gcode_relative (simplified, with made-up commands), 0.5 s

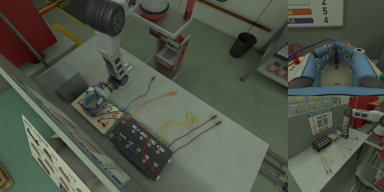R 821 87 114, 100 0 1, 0 -100 0, 0, tips 19 -4 142, 18 5 143, -18 11 144, -18 -10 144. Base. Camera 862 500 830, -36 -28 -89, -64 77 1

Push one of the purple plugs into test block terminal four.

G91 G1 X-0.9 Y-0.1 Z-9.4
